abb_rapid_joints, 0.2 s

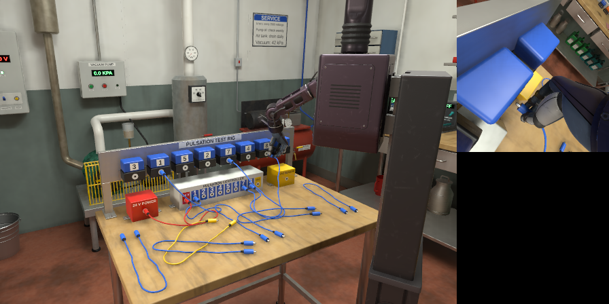R joints 85 69 -119 79 -99 66 -45, 431 -468 981, 21 32 -93, -45 -81 -38, 8, tips 14 21 105, 18 42 106, 3 42 106, -10 38 102, -23 40 92. Torso joints 835. Base. Camera -100 861 1414, 48 -83 -28, -87 -50 0
MoveAbsJ [85.5,69.0,-118.6,78.8,-98.7,66.2,-45.1], vmax, fine, tool0;
g_MoveTo 8.4;
Set_thumb [13.6,21.3,105.4];
Set_index [18.3,42.2,105.5];
Set_middle [3.0,42.5,106.3];
Set_ring [-10.0,37.8,101.8];
Set_little [-23.1,39.9,92.2];
Set_torso [835.1];
Set_base [0.0,0.0,0.0];

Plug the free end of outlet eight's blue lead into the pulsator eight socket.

MoveAbsJ [84.8,67.1,-118.1,74.4,-97.0,66.0,-48.0], vmax, fine, tool0;
g_MoveTo 0.0;
Set_thumb [14.6,45.2,98.1];
Set_index [16.3,29.2,99.9];
Set_middle [3.5,36.1,103.2];
Set_ring [-10.0,36.7,100.7];
Set_little [-22.9,40.7,92.0];
